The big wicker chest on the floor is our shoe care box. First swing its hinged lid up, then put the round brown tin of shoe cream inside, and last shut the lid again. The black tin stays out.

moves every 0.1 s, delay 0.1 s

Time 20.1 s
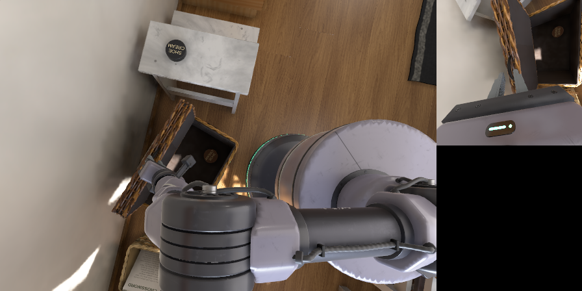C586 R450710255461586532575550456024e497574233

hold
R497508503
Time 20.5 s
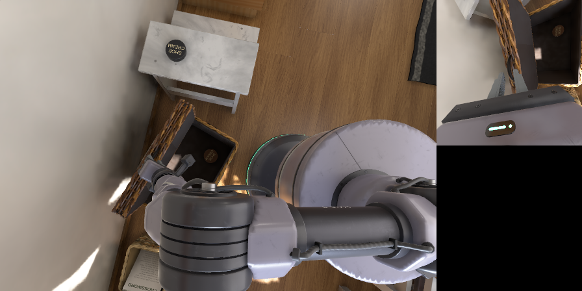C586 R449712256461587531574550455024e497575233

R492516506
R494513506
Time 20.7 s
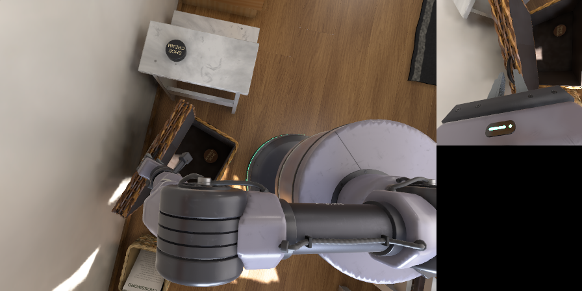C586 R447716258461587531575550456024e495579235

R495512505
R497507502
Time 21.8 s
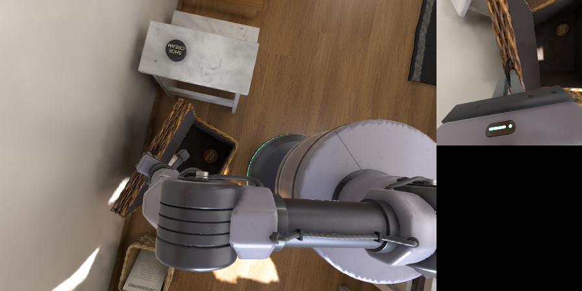C586 R445720259461587531574550455010e494585236

R521505487500500498500
R530509482499500497500
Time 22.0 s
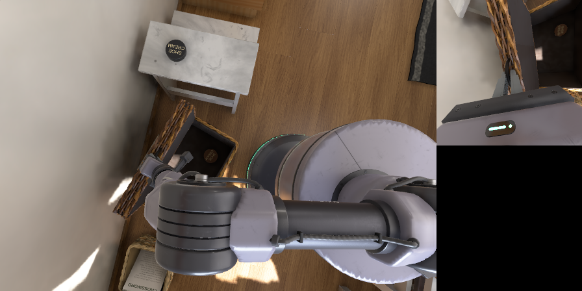C586 R448721257461586532574550456010e494584235

R537513478499500496500
R539518477499501495500
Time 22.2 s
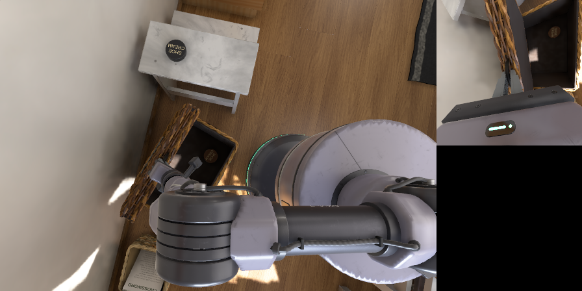C586 R457723252463588531575548455009e494584230

R538521477499500495500
R537525478499500496500
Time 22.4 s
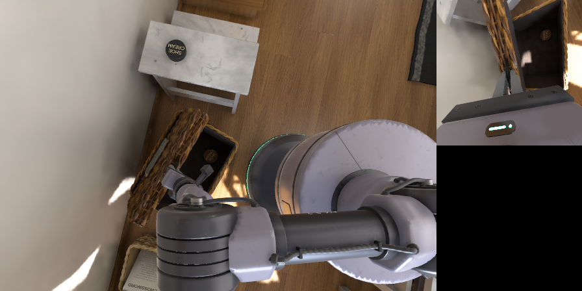C586 R464726248465589531576546454010e494585228

R535528479499500496500
R533531480499500495500
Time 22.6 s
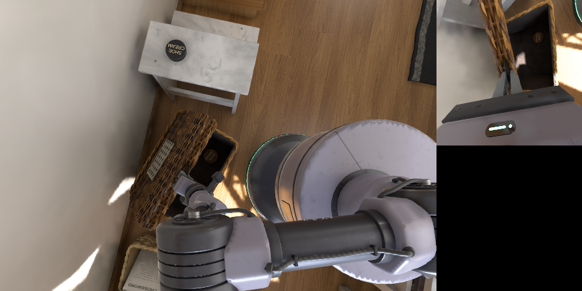C586 R472732243467590530577544454009e493589223

R531534481499500495500
R529536483499500495500
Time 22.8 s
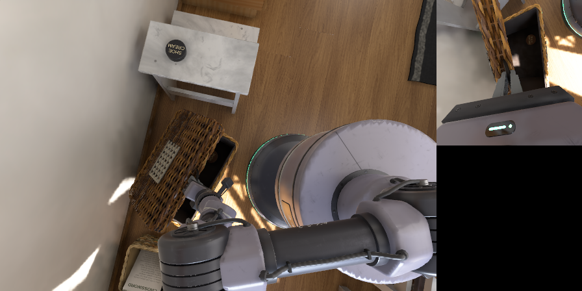C586 R479738239470591529578541453010e493595219

R526538484499500496500
R524540486499500496500
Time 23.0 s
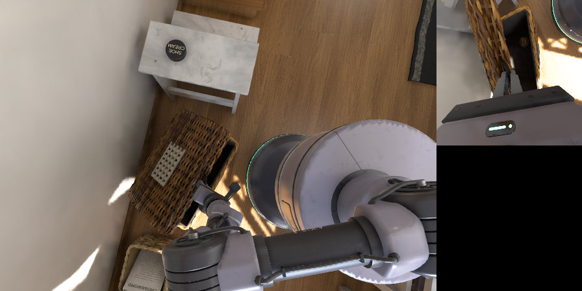C586 R486746235472592529579539453010e493603214

R521542487499500495500
R518544490499500494500
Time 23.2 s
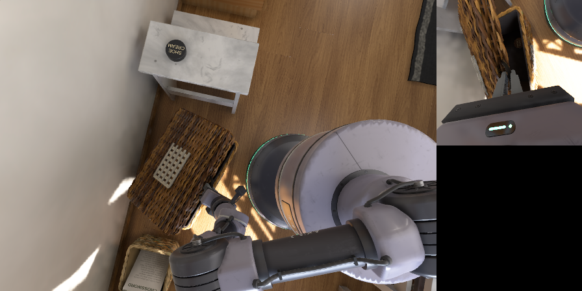C586 R491755232473592528579538452010e494612209

R515545491499500494500
R512545493498500495500
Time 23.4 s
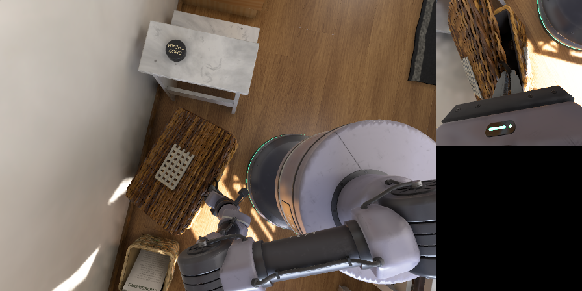C586 R496768229478593528581534452009e497625206

R509544494499500496500
R506538496499500496500
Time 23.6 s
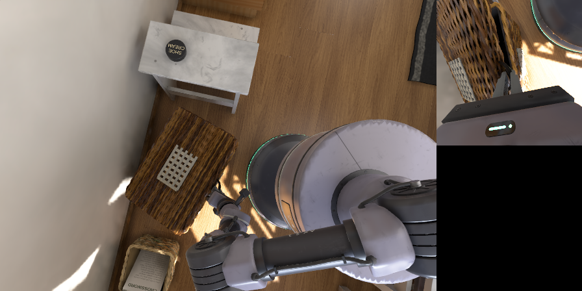C586 R497775228479594527581532451010e499630206

R504530498499500497500
R502521499499500498500
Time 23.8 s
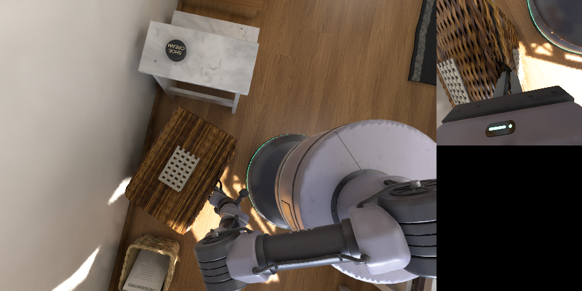C586 R499785227482595527582530451010e503641206

R501515499499500498500
R501510499
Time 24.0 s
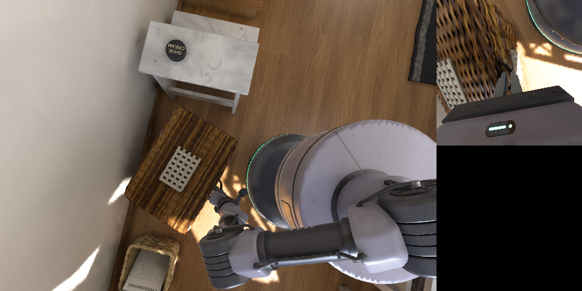C586 R499788227483595526582529451010e504644207

R501506499
R501504499
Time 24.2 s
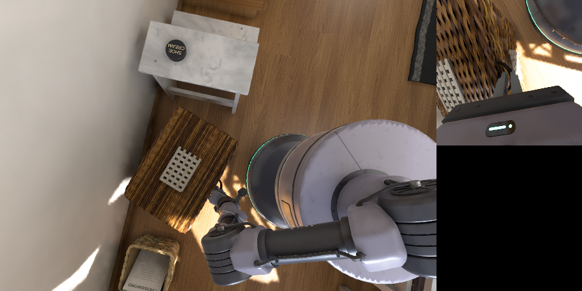C586 R499790227483595527582529451010e505645207

R501504499
R501503499499500499500
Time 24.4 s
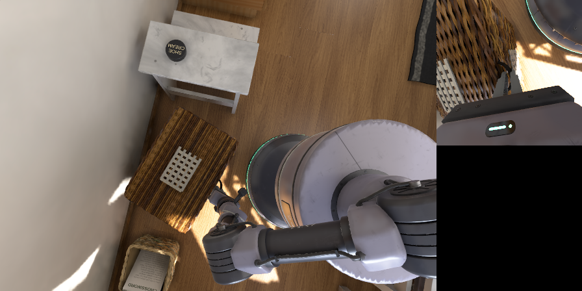C586 R499791227483595527582529451010e506646208

R501503499
hold
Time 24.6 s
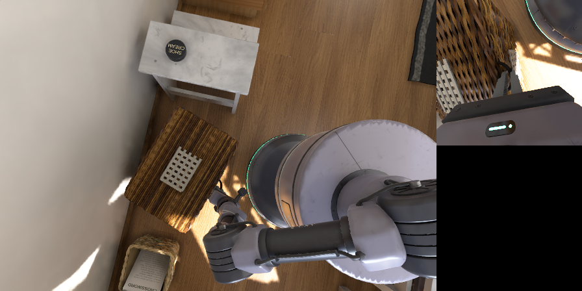C586 R499791227483595526582528451010e506646208

hold
R500500500500500500500
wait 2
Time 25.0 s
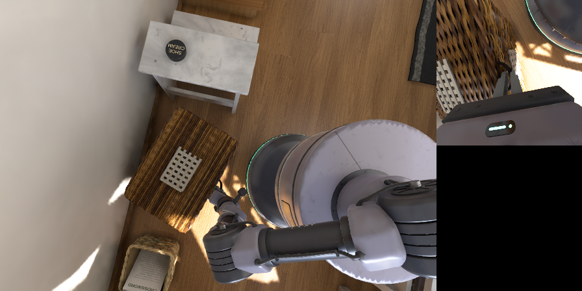C586 R499791227483595526582528451010e506646208

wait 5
R500500500500500500510
R500500500500500500509
hold
hold
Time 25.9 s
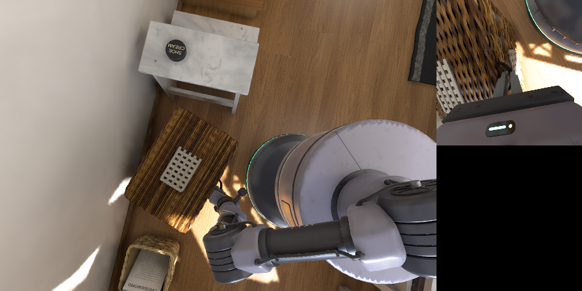C586 R499791227483595526582528451015e506646208

hold
R500492498500500500500
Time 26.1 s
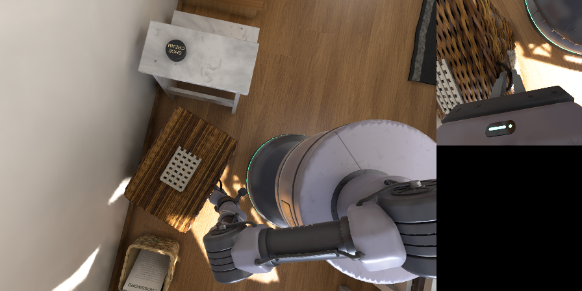C586 R499791227484595526582528451018e506646208

R503481494
R505471491
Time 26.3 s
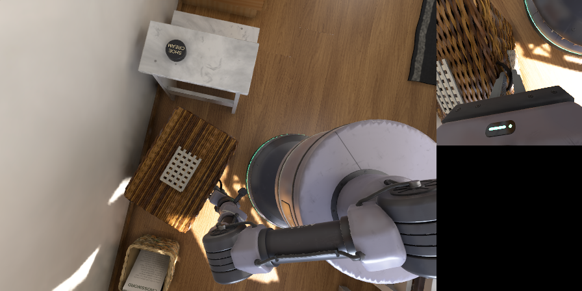C586 R499789226484595526582528451019e504643206

R506465490
R505472493
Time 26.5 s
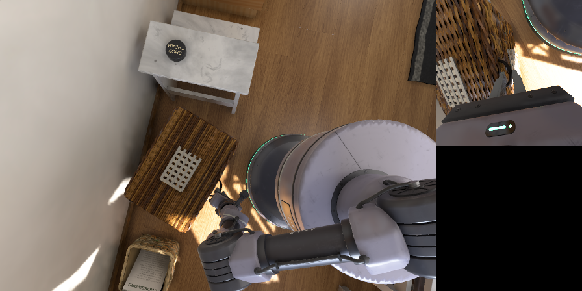C586 R500783225483595526582528451019e503639204

R503488497
R501498500
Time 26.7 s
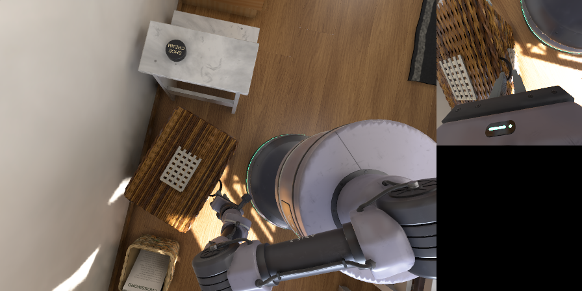C586 R501776223483595526582528451019e501632201

hold
R500499500500500500540
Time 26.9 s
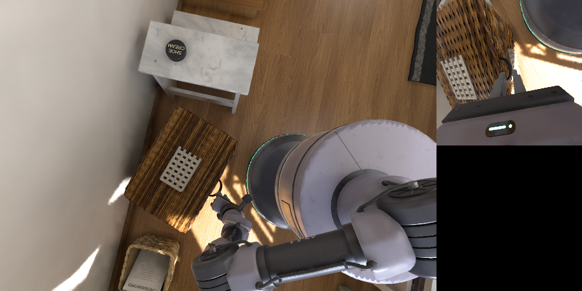C586 R502776223483595526582528451019e501632201

R501490499500500500540
R502476497500500500540
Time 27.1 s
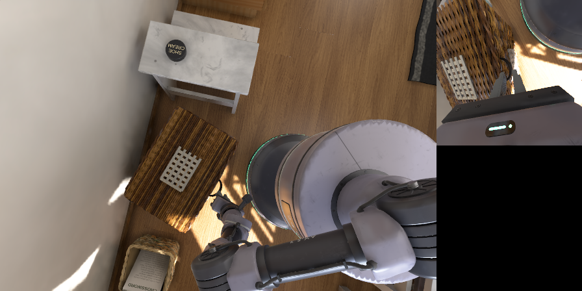C586 R502776223483595526582528451019e501632201

R503466496500500499540
R503462495500500499540
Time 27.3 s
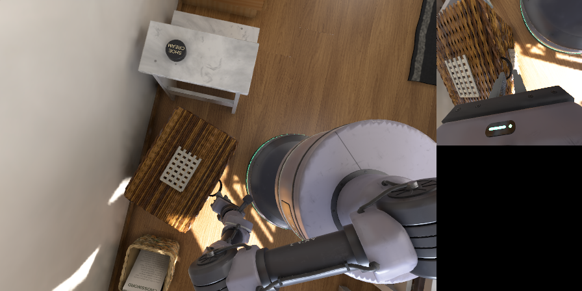C586 R502771222483595526582528451030e500627199

R503464496500500500538
R503469497
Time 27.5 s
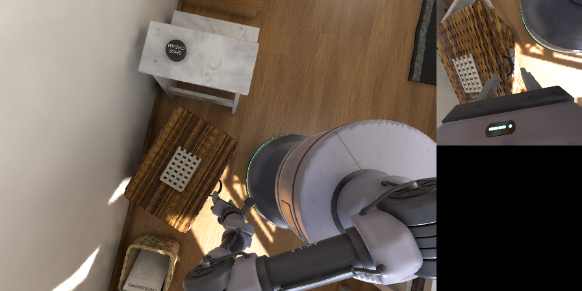C586 R503760221483595525583528451061e499615197

R502474497
R501480498
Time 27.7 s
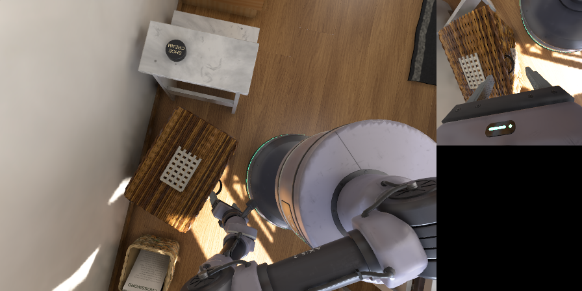C586 R503754220483595525583528451090e499609195

R501488499
hold
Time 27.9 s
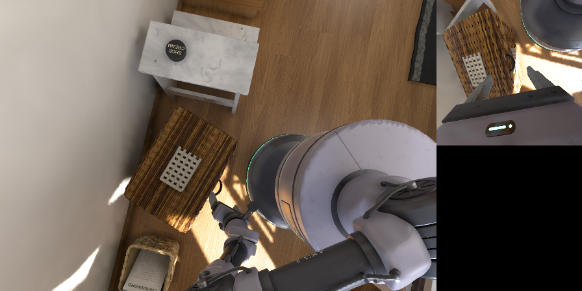C586 R503750220483595525583528451090e499608195

R501499500
hold
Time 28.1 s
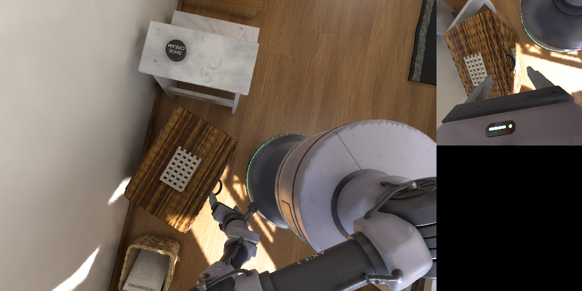C586 R503749220483595526583528451090e499606195

hold
hold
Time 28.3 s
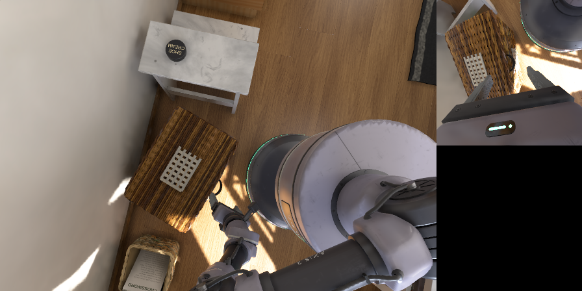C586 R504749220483595526583528451090e499606195

hold
hold
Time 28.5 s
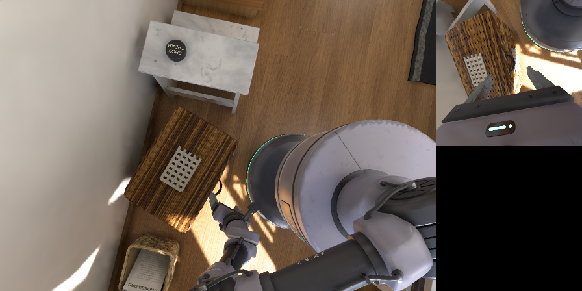C586 R504749220483595526583528451090e499606195

hold
hold
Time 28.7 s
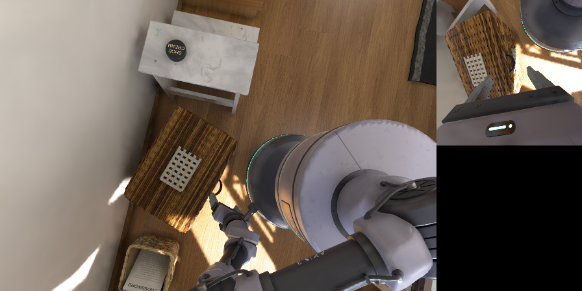C586 R504749220483595526583528451090e499606195

done
